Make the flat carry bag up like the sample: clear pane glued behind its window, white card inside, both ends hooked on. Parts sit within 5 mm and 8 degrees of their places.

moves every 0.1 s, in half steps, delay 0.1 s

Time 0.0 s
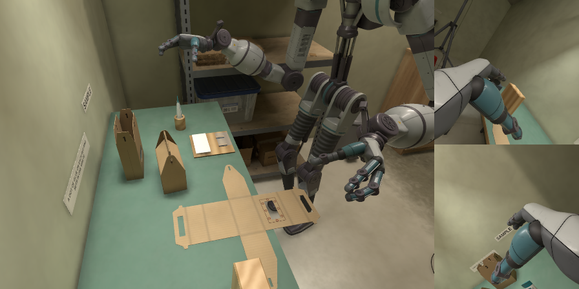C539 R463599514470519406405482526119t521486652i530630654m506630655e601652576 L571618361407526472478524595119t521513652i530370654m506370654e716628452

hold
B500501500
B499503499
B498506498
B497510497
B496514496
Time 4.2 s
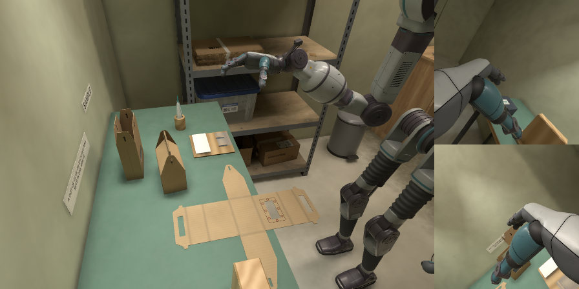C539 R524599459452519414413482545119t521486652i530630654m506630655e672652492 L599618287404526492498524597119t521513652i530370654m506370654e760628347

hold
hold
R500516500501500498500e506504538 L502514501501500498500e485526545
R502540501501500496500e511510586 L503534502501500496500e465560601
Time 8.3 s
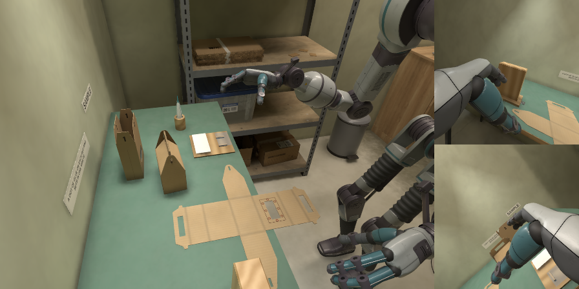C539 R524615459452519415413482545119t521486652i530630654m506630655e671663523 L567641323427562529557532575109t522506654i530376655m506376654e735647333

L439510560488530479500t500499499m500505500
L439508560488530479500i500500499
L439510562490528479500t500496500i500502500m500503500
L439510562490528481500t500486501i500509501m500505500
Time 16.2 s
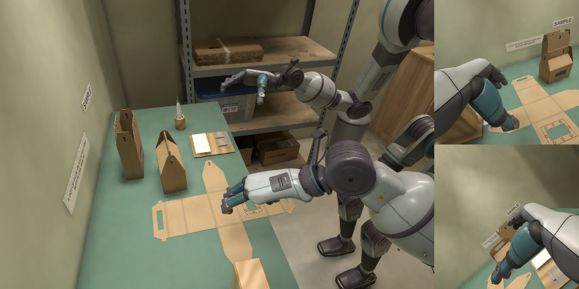C539 R524615459452519414413482545119t521486652i530630654m506630655e671663524 L521629350478592534596516521090t521497653i530387655m506387654e656628296

L542444428498498504500
L542444428498498502500
L540444428498498502500
L540444428496498502500
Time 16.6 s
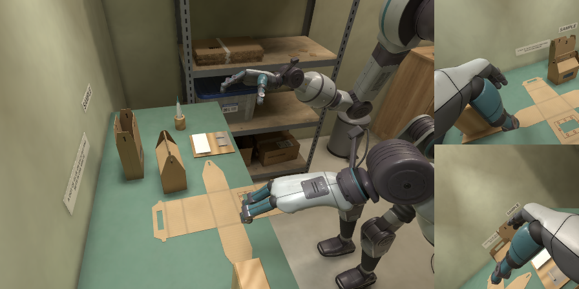C539 R524615459452519414413482545119t521486652i530630654m506630655e671663524 L530617334475592531596519522090t521497653i530387655m506387654e667618285

L539446432496500504500
L532456445
L522472462
L510486481500498500500
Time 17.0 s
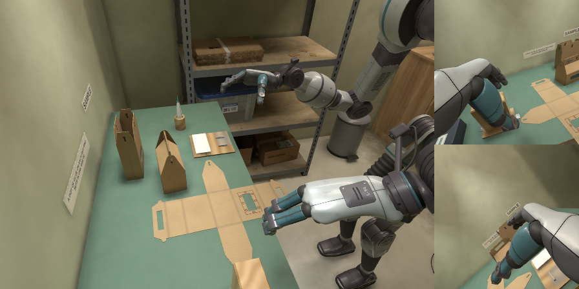C539 R524615459452519414413482545119t521486652i530630654m506630655e671663524 L537607321473592529595521522090t521497653i530387655m506387654e678608277

hold
hold
hold
hold
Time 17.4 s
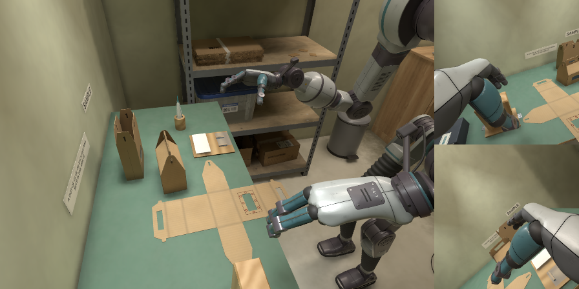C539 R524615459452519414413482545119t521486652i530630654m506630655e671663523 L538606320473592529595521523090t521497653i530387655m506387654e680606276

hold
R500496498496498500500
R499492494490496497500e495496508
R499488492486496497500e491496511
R499484492484494496500e490494515
R499482490480492496500e488494519
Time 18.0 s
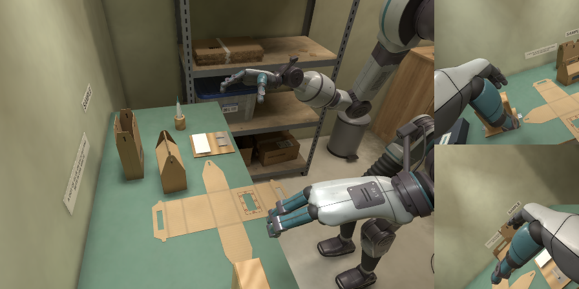C539 R524613458454514412412486544119t521486652i530630654m506630655e670663525 L538606320472592529595521523090t521497653i530387655m506387654e680606276

R499476488475492493500e483492524
R499476488471490491500e483492528
R499470488467488490500e479490530
R499468488463486488500e476486534
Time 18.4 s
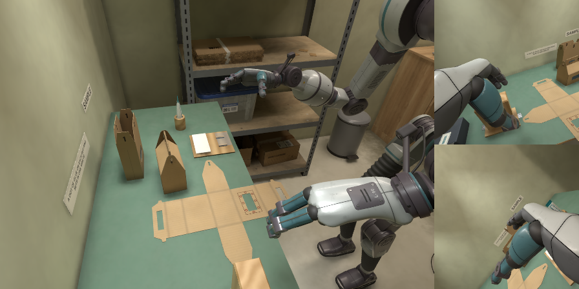C539 R524607455461498408408500539119t521486652i530630654m506630655e665660531 L538606320473592529595521523090t521497653i530387655m506387654e680606276

R499470488461484484500e476484536
R499466490458484483500e472480539
R497466494456482479500e471478541
R494468497452482477500e469476543
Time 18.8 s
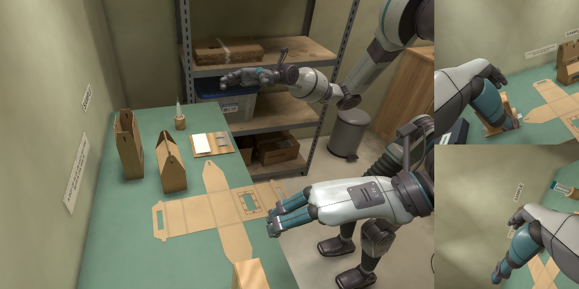C539 R524600453469477408406518528119t521486652i530630654m506630655e661658537 L538606320473592529595521523090t521497653i530387655m506387654e680606276

R492466499451480473500e467472545
R490470501449478468500e465470547
R487466505447478466500e463466548
R483470508443478464500e463464548
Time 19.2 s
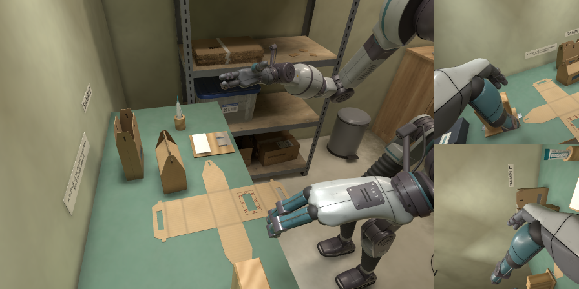C539 R523591453474450418410543502119t521486652i530630654m506630655e654652546 L538606320473592529595521523090t521497653i530387655m506387654e680606276

R476468514440478461500e459462546
R470466519436478457500e457460544
R463462522430476454500e451458541
R455458525426478454500e448460533
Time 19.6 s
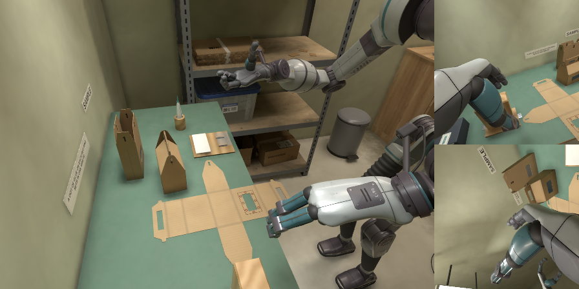C539 R518583456467426442428560465119t521486652i530630654m506630655e645644556 L538606320473592529595521523090t521497653i530387655m506387654e680606276

R448458531426482458500e445466522
R444456532426486462500e444470514
R438462536426488462500e445476504
R433466539425492464500e442474500
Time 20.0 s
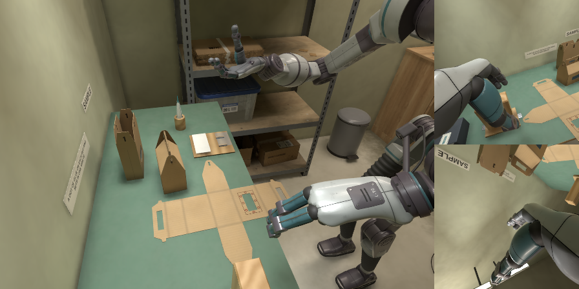C539 R506574464447417481453547425119t521486652i530630654m506630655e633637561 L538606320473592529595521523090t521497653i530387655m506387654e680606276

R432476539429496466500e440472500
R430486537431498465500e440472498
R432496533434500463500e440472494
R435508529436502463500e442470494
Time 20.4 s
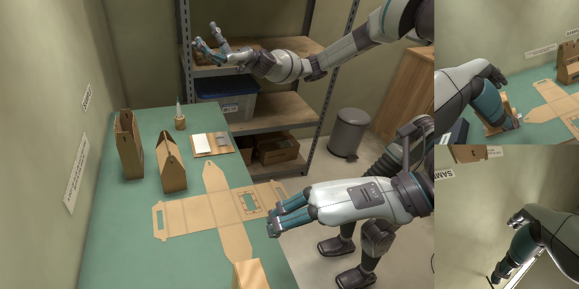C539 R490569474427434520465510407119t521486652i530630654m506630655e621632560 L538606320473592529595521523090t521497653i530387655m506387654e680606276

R437520524438504461500e442470494
R442528520440504459500e444468494
R448536515444506460500e448466495
R457540509448506458500e450464495
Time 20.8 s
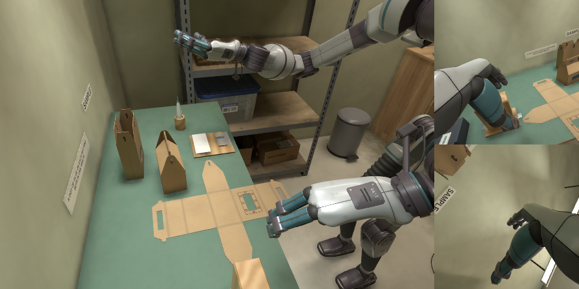C539 R476574481415473545460477411119t521486652i530630654m506630655e609626558 L538606320473592529595521523090t521497653i530387655m506387654e680606276

R463546504450508459500e452464495
R472548499454508459500e454466493
R480546496458510459500e458464494
R487548495462510460500e460464496
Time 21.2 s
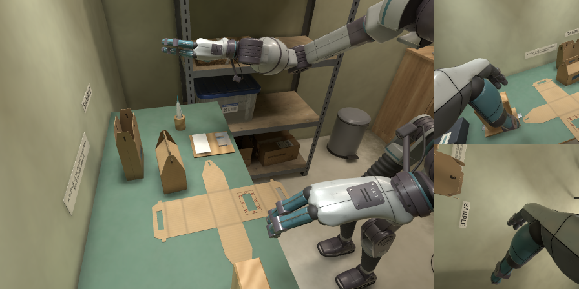C539 R468586483416517552446460426119t521486652i530630654m506630655e599619556 L538606320473592529595521523090t521497653i530387655m506387654e680606276

R495546493466510460500e462464496
R503544492470512461500e466468496
R507536491474512465500e468466495
R513534489476512465500e472468495
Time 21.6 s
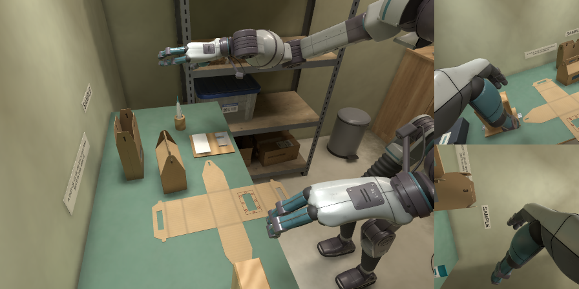C539 R467597481431552550428461442119t521486652i530630654m506630655e591612555 L538606320473592529595521523090t521497653i530387655m506387654e680606276

R517532490479512468500e474472495
R517526492483510470500e476474497
R519524492485510472500e478476498
R519516494487510474500e482476496
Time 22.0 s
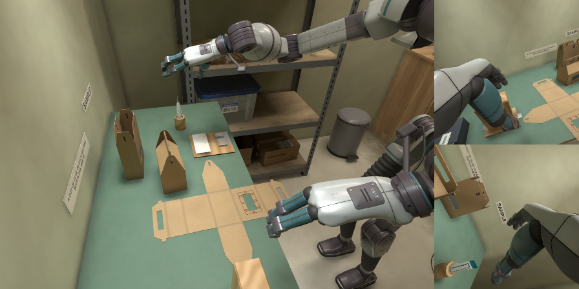C539 R471606479450574546416472454119t521486652i530630654m506630655e585606554 L538606320473592529595521523090t521497653i530387655m506387654e680606276

R519514494490508477500e484478496
R519510494492508481500e486482499
R517512496494506483500e488486499
R512504497493506487500e492488499
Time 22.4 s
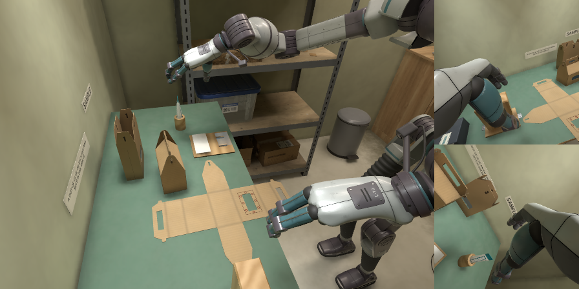C539 R476609478466584543409483461119t521486652i530630654m506630655e582601554 L538606320473592529595521523090t521497653i530387655m506387654e680606276

R510502499495504489500e494490499
R508504499e496494500
R504502498500502496500e498496500
hold
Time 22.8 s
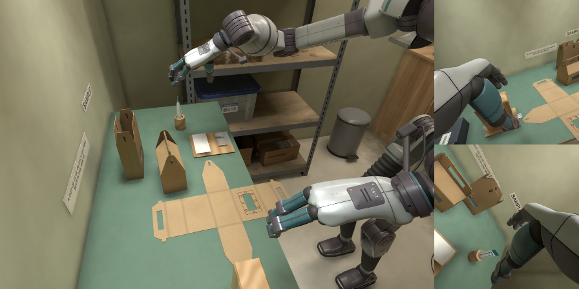C539 R479611477474588541407489465119t521486652i530630654m506630654e581599554 L538606320473592529595521523090t521497653i530387655m506387654e680606276

hold
hold
hold
R498504504t500502501i500498501m500498500
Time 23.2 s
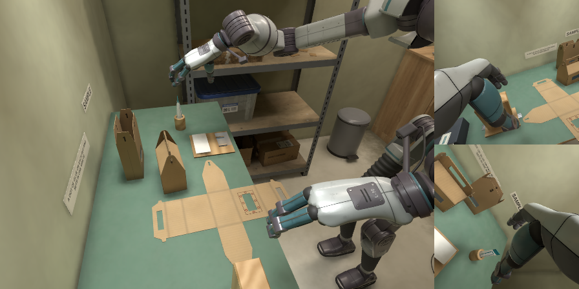C539 R479611477475588541407490465119t521486652i530630654m506630654e580599553 L538606320473592529595521523090t521497653i530387655m506387654e680606276

R495512506t500504501i500497501
R491518507t500501500i500499500m500499500
R489520509t500502501i500497501m500496500
R489522509t500505500i500495500m500495500
